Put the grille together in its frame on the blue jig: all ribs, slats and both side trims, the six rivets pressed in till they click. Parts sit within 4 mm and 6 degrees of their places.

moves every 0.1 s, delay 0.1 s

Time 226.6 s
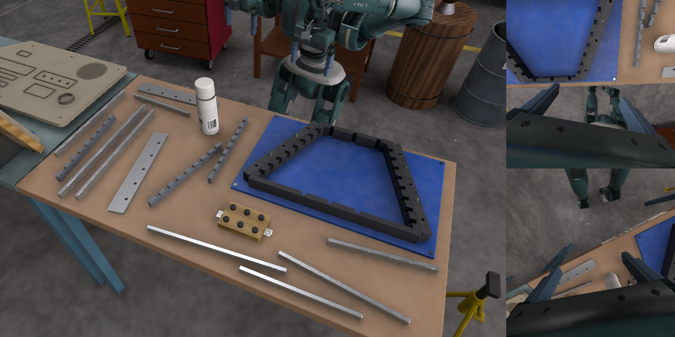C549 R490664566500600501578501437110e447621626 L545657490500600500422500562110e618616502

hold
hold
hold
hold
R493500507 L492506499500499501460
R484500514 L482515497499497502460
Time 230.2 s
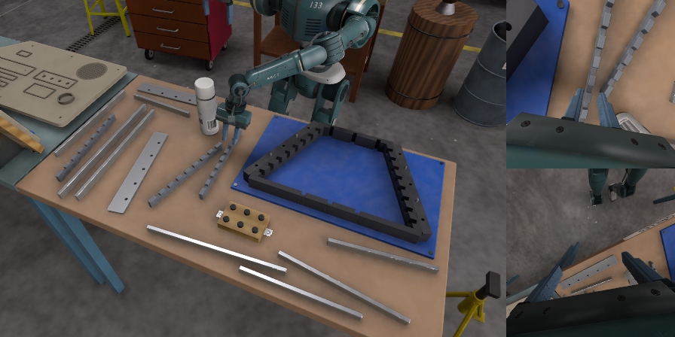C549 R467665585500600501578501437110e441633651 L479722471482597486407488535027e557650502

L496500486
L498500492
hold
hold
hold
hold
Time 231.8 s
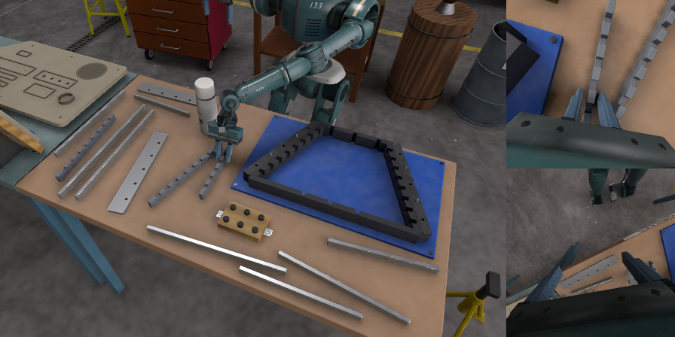C549 R467665585500600501578501437110e441633651 L474733459486592464407500536027e548663509

hold
L500500500500500500473
hold
hold
hold
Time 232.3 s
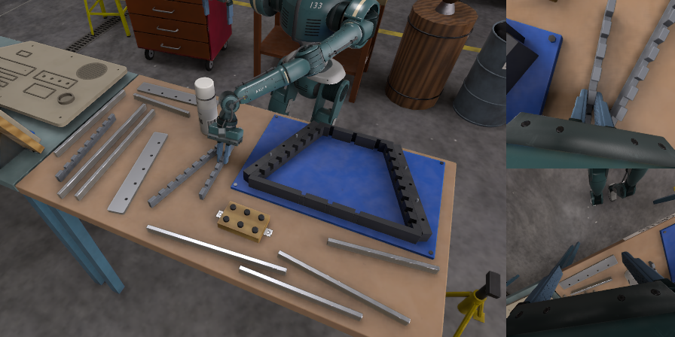C549 R467665585500600501578501437110e441633651 L474733459486592464407500536012e548663509

hold
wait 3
L500488500
L500475500
L503461499
L509455499
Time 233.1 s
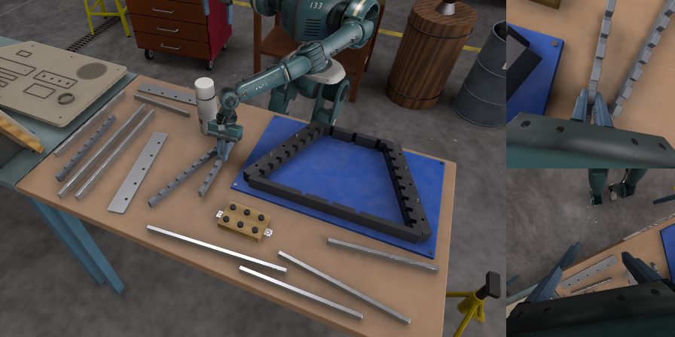C549 R467665585500600501578501437110e441633651 L474726459486592464407500536012e550657507

L524457496
L538466493e542462476
R501500500500499500500 L548480490500501500500e548468477
R500500500 L553493490e552478479
L555499490e553485482
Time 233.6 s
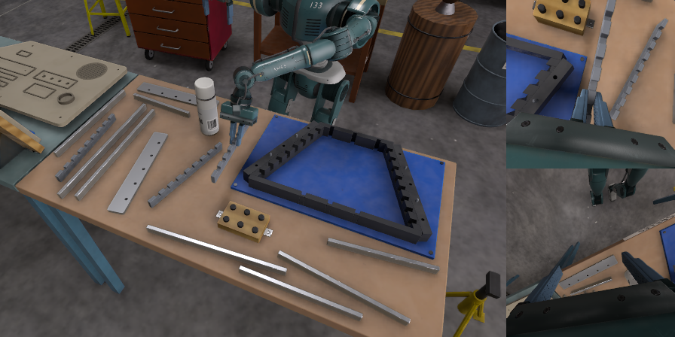C549 R467665585500600501578500438110e441634651 L492708456486592463407500536012e573639495

L555500490e552490486
L555501490501501499500e553499488
L554500489e554504491
L554499489
L554500490500500500500
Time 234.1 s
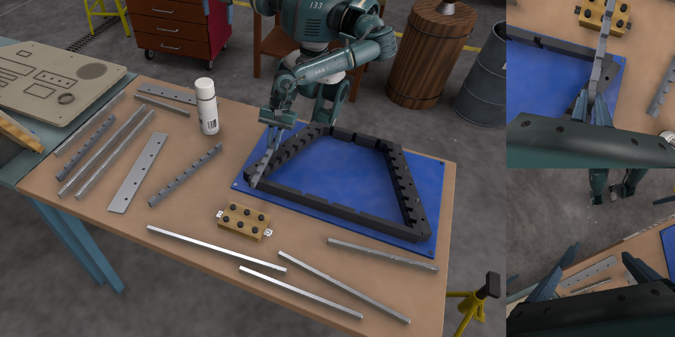C549 R467665585500600501578500438110e441634651 L522708450486592464407500538012e603638490

L553500490500501500500e553512502
L553500490
L554500489
L554500489
L554500490500501500500
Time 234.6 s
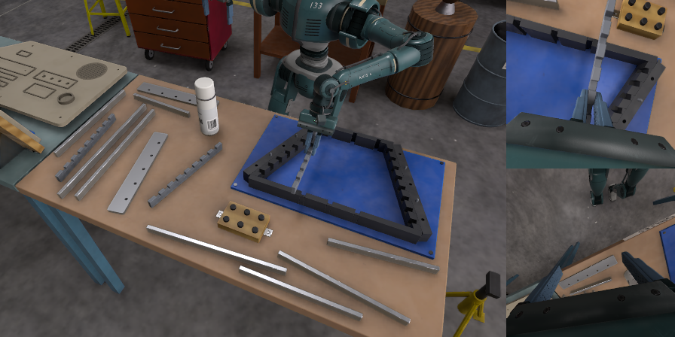C549 R467665585500600501578500438110e441634651 L552708444485592464408500538012e631644494

L554500490
L553500489
L553502490
L551504490
L546508491500501500500
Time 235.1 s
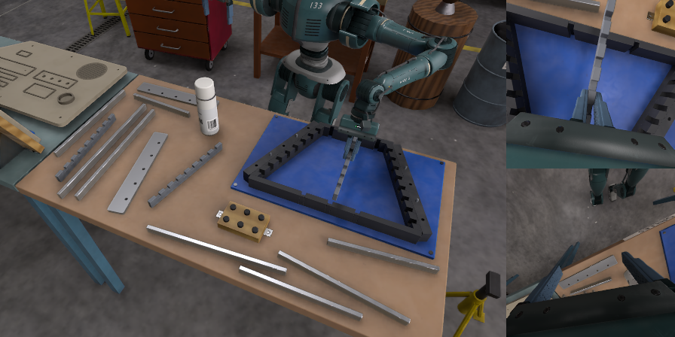C549 R467665585500600501578500438110e441634651 L582709439484592464408500539012e652654505

L533513494
L518515496
L507510498
hold
hold
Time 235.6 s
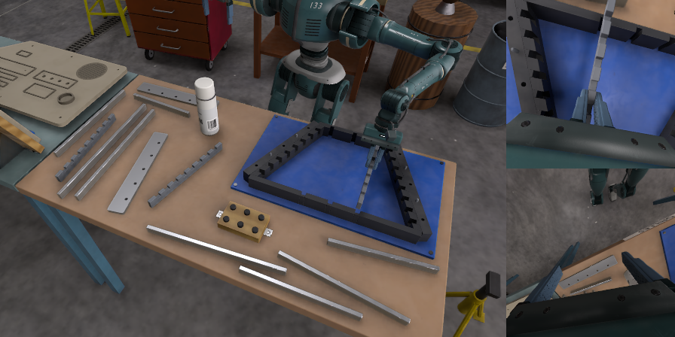C549 R467665585500600501578500438110e441634651 L595715436484592465408500540012e657658509

hold
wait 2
L500506499500500499500
L501512499
L501512499
L501509500
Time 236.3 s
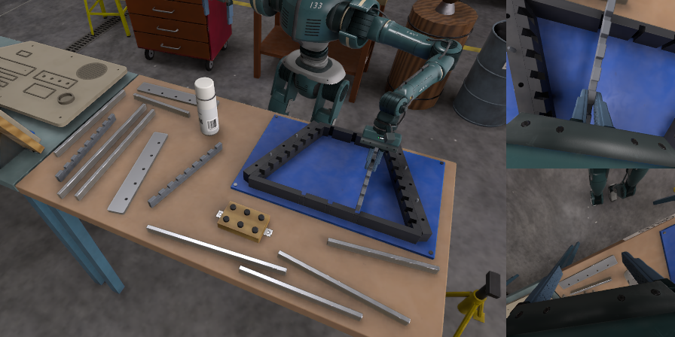C549 R467665585500600501578500438110e441634651 L595718436485592465408501540012e656658508

L501504501500499500500
L501503503
L500503502
L500503500500501500500
L500504499
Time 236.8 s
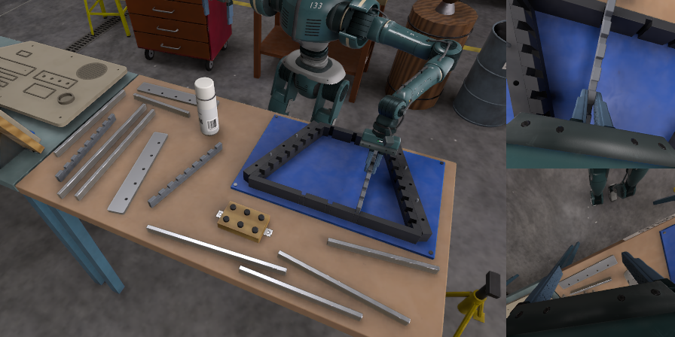C549 R467665585500600501578501438110e441634651 L596721437485592465408501540012e656658509

L499507499500500500500
L499512500
L500516500
L500518500
L500516500
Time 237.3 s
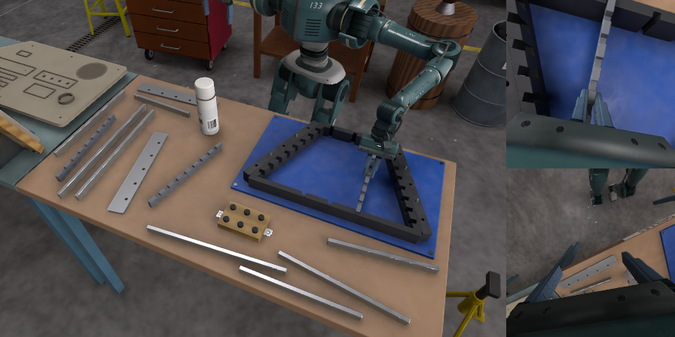C549 R467665585500600501578500438110e441634651 L595727436485592465408501540012e655658507

L500509500
hold
hold
L500500500500500500516
hold
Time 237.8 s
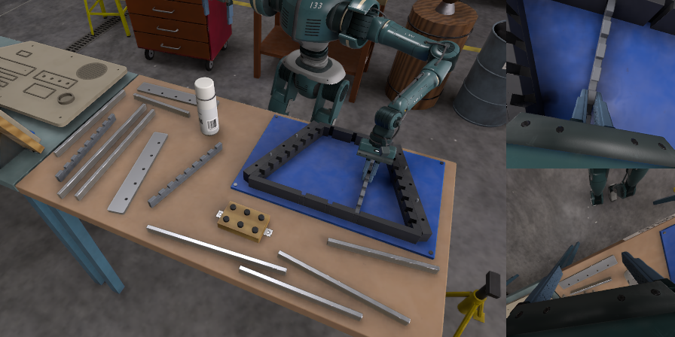C549 R467665585500600501578500438110e441634651 L595730436485592464408501540015e655659507

hold
hold
hold
hold
L500490500
L500478501
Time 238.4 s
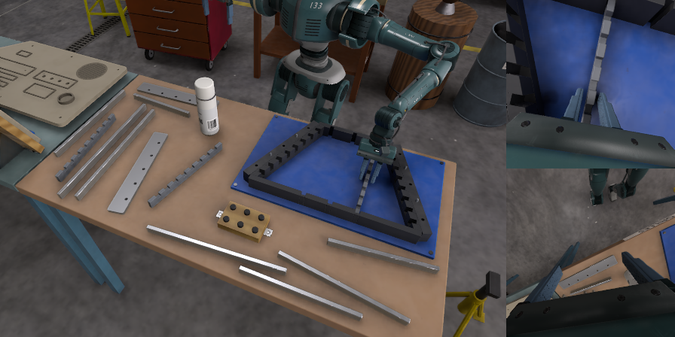C549 R467665585500600501578500438110e441634651 L595729436485592464408501540028e655659507

L499467502
L497460505501500499500
L492462518503499499500
L486468531505498498500
L483474539506498497500
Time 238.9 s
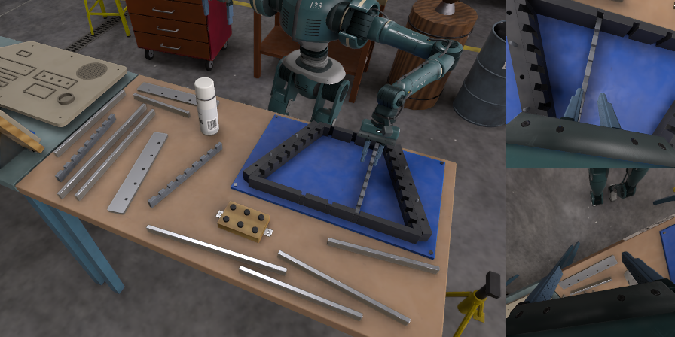C549 R467665585500600501578500438110e441634651 L592709444487594468408501539028e657658509

L481480542506498497500
L480484544507497497500
L479486545508497497500
L479486545507498498500
L479486545507498498500
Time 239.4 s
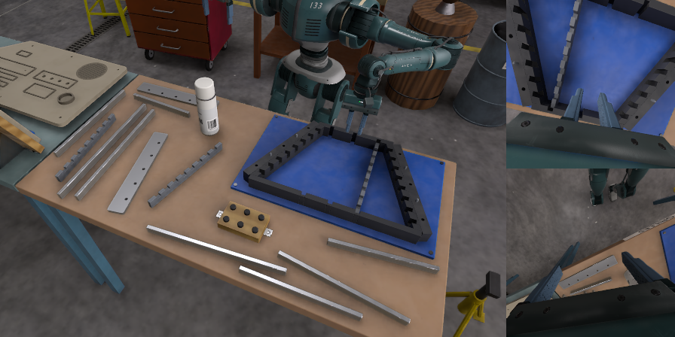C549 R467665585500600501578501438110e441633651 L581700468493598479406501535028e654655507

L479486546508498498500
L479485546508498498500e482482489
L479485545508497497500
L479485545507497497500
L480487543507498498500
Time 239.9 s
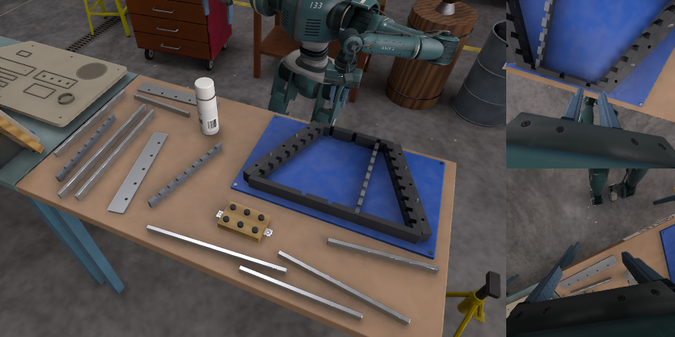C549 R467665585500600501578501438110e441633651 L569691493499600492405501530028e644646501

L482487539507498499500
L486490530506498499500
L490493521504499499500
L495496511
L499499504
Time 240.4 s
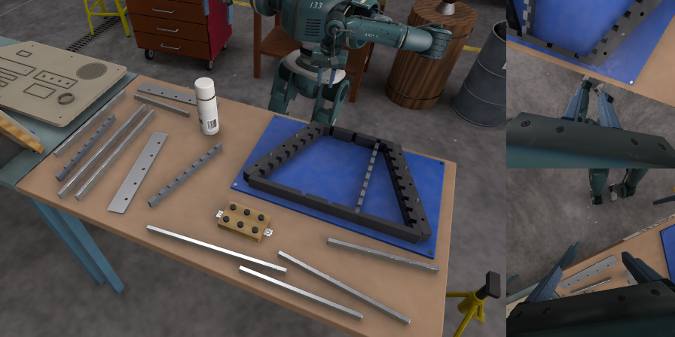C549 R467665585500600501578500438110e441633651 L562686508501600500404501528028e636640497

hold
hold
hold
B501499504
B502497512
B503495521
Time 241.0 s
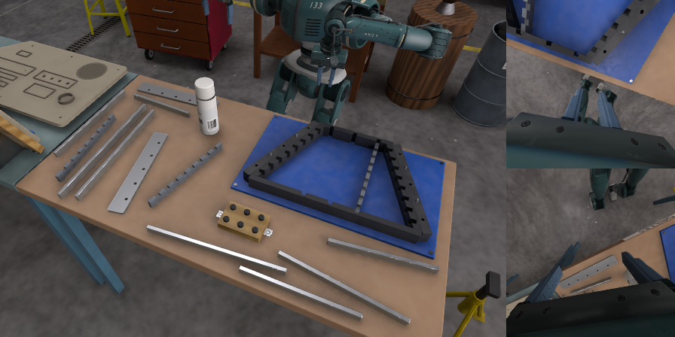C549 R467665584500600501579500439110e440633649 L563686508500600500404500527028e637640498

B504493529
B505492537
B507490545
B508488552
B509486558
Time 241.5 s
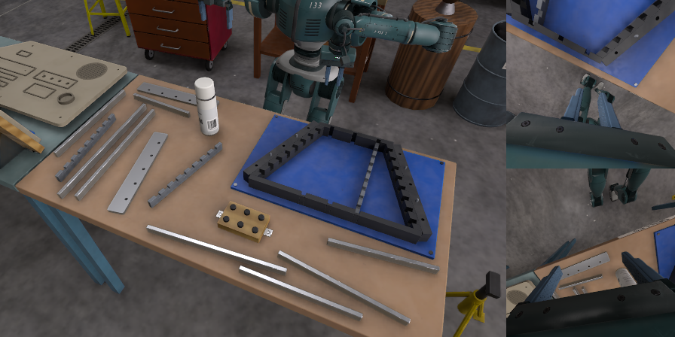C549 R466665571500600501587501450110e430633630 L572686509500600500401500513028e648640511

B510486563
B511485569
B511484573
B511483575
B512482578
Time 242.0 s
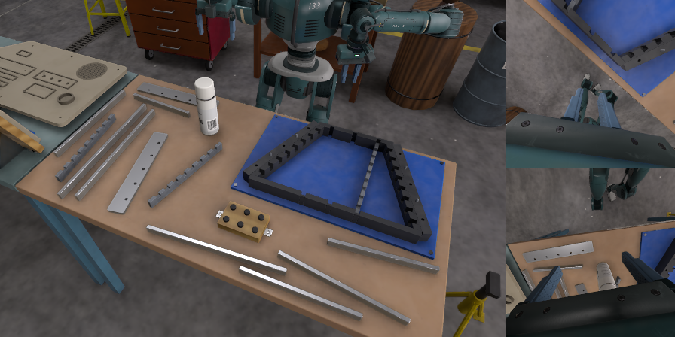C549 R470665547500600501597501474110e419633593 L588686514500600500401500487028e660640537

B513482579
B513482581
B513482581
B512483579
B512483576
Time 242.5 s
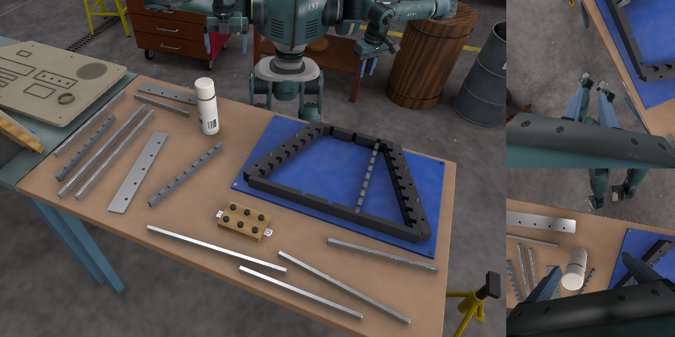C549 R481665520499600501600501505110e419633549 L604686525500600500410500457028e666640569

B512484573
B511484569
B510485565
L500500500 B509487559
B508488553
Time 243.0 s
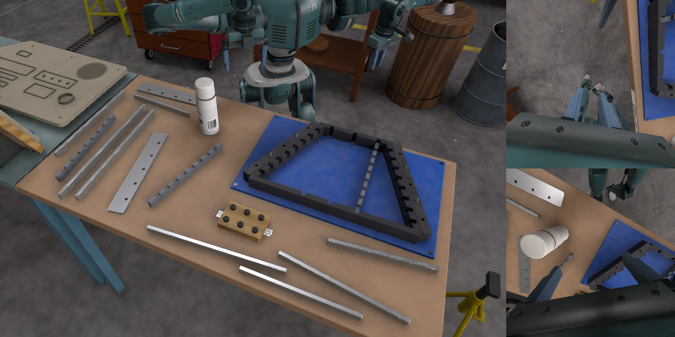C549 R497665501499600500595500532110e429633513 L614686538500600500424500435028e663640596

B507489546
B506491539
B504493531
B503495523
B502497514
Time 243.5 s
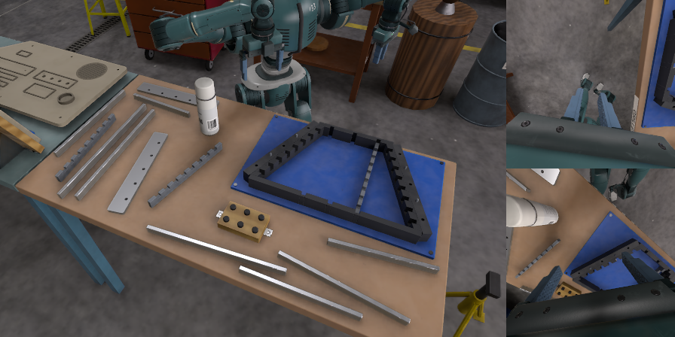C549 R509665492499600500589501546110e439633495 L619686547500600501435500424028e658640611

B501499506
hold
hold
R494504498500504500460
R487508496500508500460
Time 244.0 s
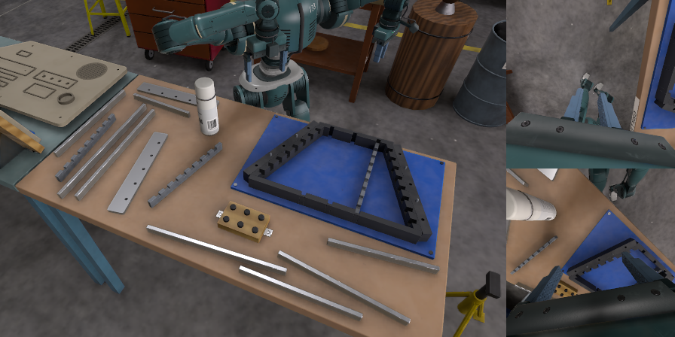C549 R510665491499600500588501547110e439634494 L619686548500600501436500423028e658640612

R480512494501512500460
R475514493501516500460
R473515493501518499460
R472516493501518499460
R472516493501519500460
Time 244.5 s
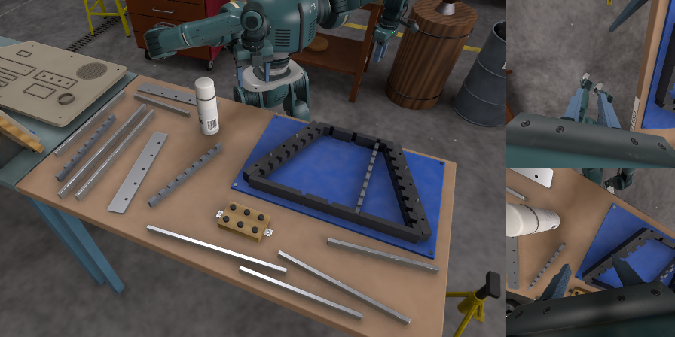C549 R498672488501600502598499521066e427644501 L619686548500600501436500423028e658640612

R473515493501519500466
R474514494501518500500
R474514494501518500500
R474513494501519500500
R475513494500519500500
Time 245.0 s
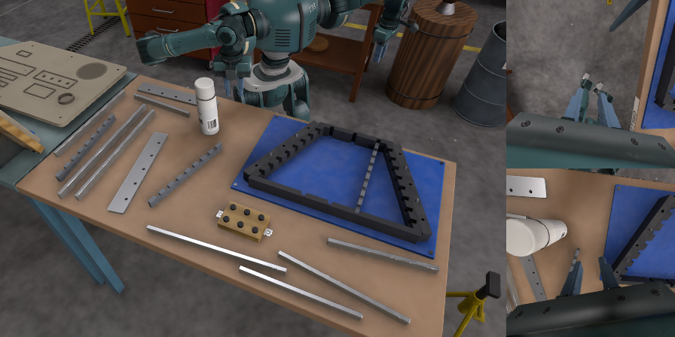C549 R483680484502600503599498485027e417655511 L619686548500600501436500423028e658640612

R475513494500519500500
R475513494501519499500
R475512494501518499500
R476512495501518500500
R476512495500519500500e493516518
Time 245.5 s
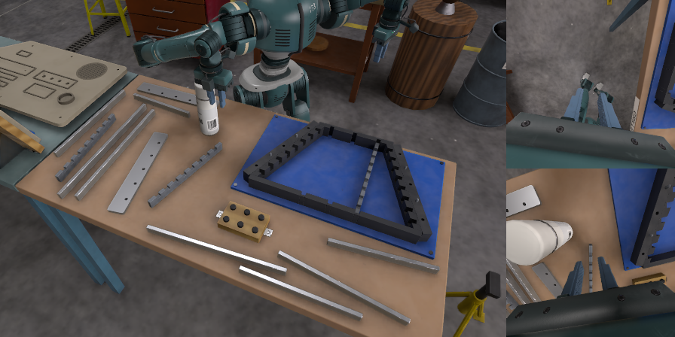C549 R470687481505600503587497451027e411663521 L619686548500600501436500423028e658640612

R475512495500519499500
R475511496501518499500
R476511496501518500500e494502518
R476511495500518500500e493497520
R475511496500518500500e494496520
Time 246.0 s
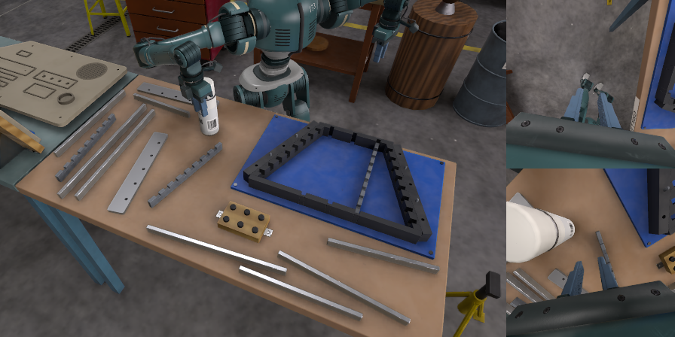C549 R456694478507600502564497423027e408667532 L619686548500600501436500423028e658640612

R475510496500519499500e494495521
R475510496500519499500e495491519
R475510497500518500500e496492518
R475509497500518499500
R474509497500519499500
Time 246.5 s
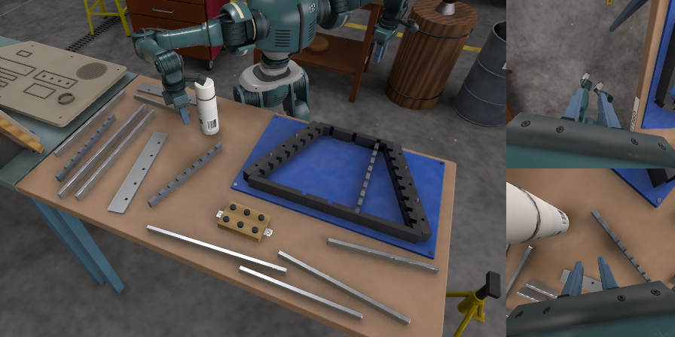C549 R442699476509600500533497406027e405664542 L619686548500600501436500423028e658640612

R474510497501519500500
R474509498500518499500
R474508498500518499500
R474508498500519500500
R474508499500518500500e500505507
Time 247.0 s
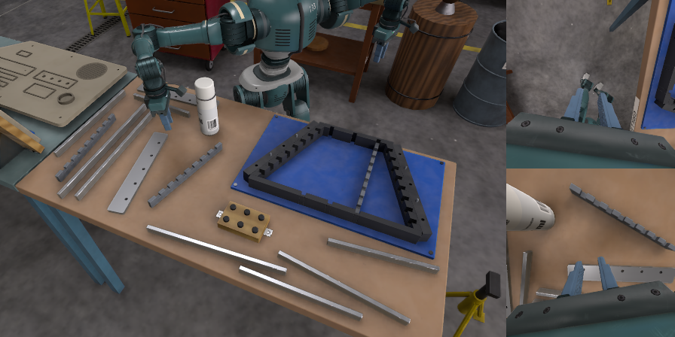C549 R428704474511599497497498400027e405664548 L619686548500600501436500423028e658640612

R474507500500518499500
R473507499500519499500
R473507500499519499500
R474506501499518499500
R474504501500518500500
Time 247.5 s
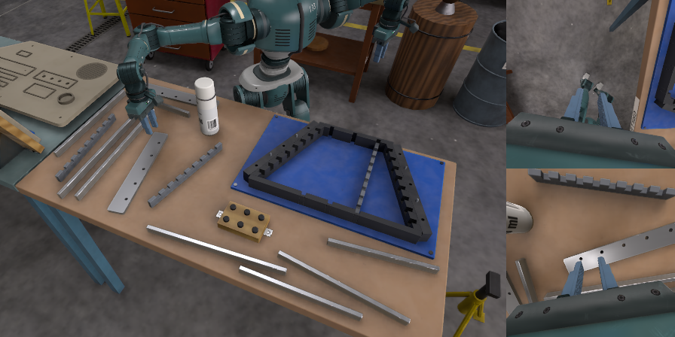C549 R413708474511599493462498408027e404666552 L619686548500600501436500423028e658640612

R473504501500518500500
R473504502499518500500e500503504
R473503503499519499500e500504504
R475501504499519499500e500502504
R476501504499518500500e500501504
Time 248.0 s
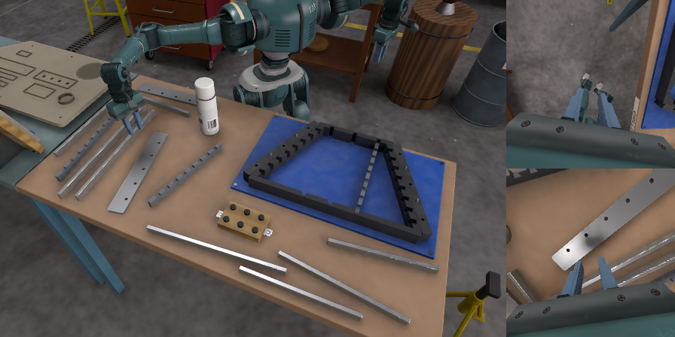C549 R398710475509599489432498427027e404666555 L619686548500600501436500423028e658640612

R475501504499518500500e500500503
R475500505499519500500e500501502
R475499505499519500500
R475500505499518499500
R475500505499518499500
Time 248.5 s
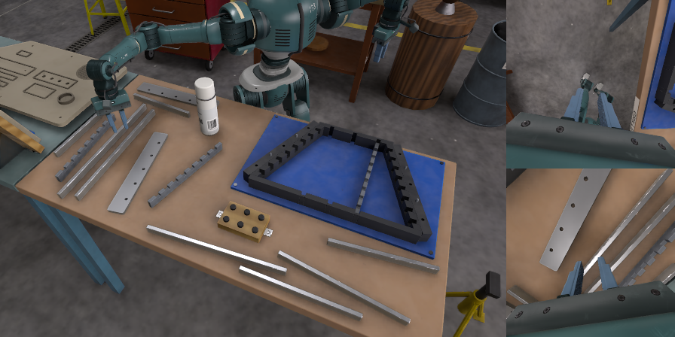C549 R384710477505599485410498456027e405667556 L619686548500600501436500423028e658640612

R475500505499519500500
R474500505499519500500
R474500505499518500500e500502497
R474500505499518500500e500503496
R473500506499518499500
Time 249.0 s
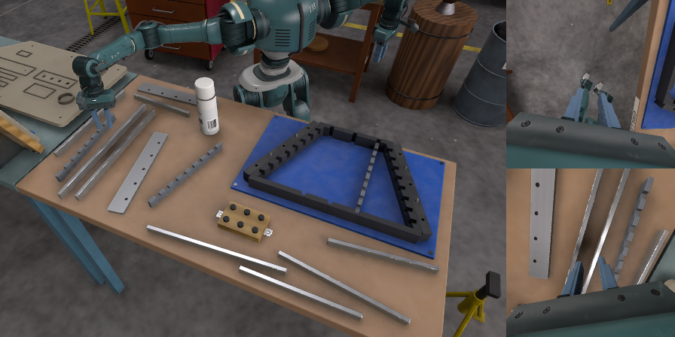C549 R370710480500598482400499490027e405667555 L619686548500600501436500423028e658640612

R472501506499519499500
R471503505499519500500
R472512503499517500500
R475522502499514500500
R483525499500509500500
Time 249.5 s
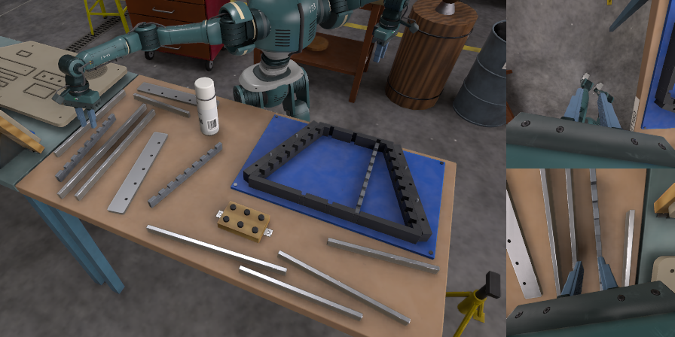C549 R354714482496598481403501524027e405666550 L619686548500600500436500423028e658640612

R492522497500504500500
R498512497
R500504500500500501500
hold
hold
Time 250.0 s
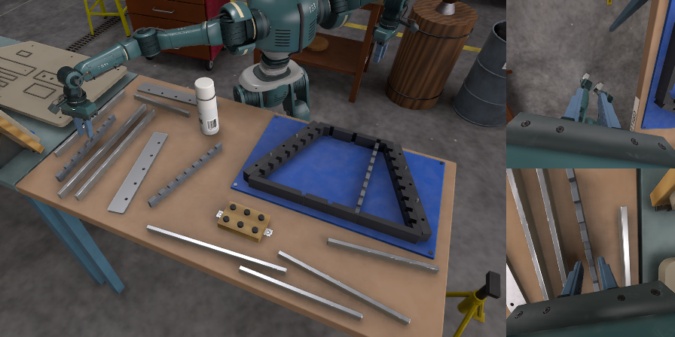C549 R351722481494598481405500530027e405668548 L619686548500600501436500423028e658640612

hold
hold
hold
R500507498
R499514496
R499519495e502509492
